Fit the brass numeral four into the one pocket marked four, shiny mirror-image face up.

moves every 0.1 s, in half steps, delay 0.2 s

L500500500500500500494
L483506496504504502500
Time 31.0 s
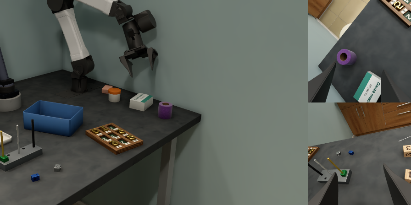C522 R392609448591536479473514405075 L499600566534578447410543504075

L460516490511512507489
L433526473519520513500
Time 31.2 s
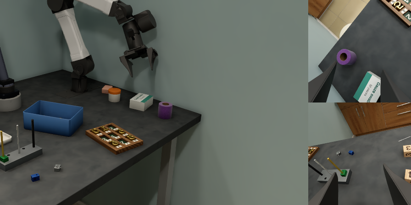C522 R392609448591536479473514405075 L499600566534578447410543505069

L408536450525528520494
L386544431531536524500
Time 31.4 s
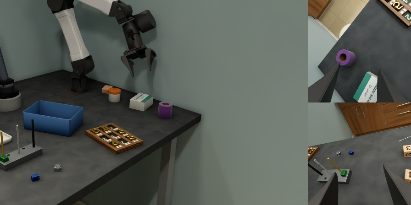C522 R392609448591536479473514405075 L496600564531579447409542508062

L375546420535540523494
L371548416541542520500
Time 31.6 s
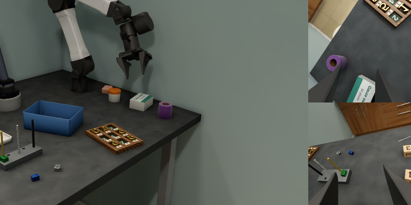C522 R392609448591536479473514405075 L488603559522583448409537521056

L369548414544544515494
L369546417546546508500
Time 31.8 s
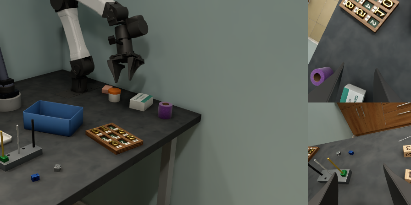C522 R392609448591536479473514405075 L477607551511587452412530536050

L366546420548546504494
L371546426548544498500
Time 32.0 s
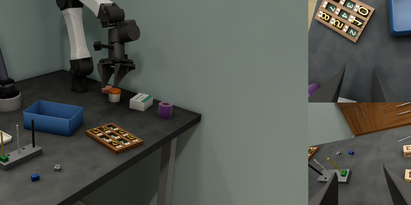C522 R392609448591536479473514405075 L466610544501591460418524551044

L379546429549542495494
L390542436548540491500
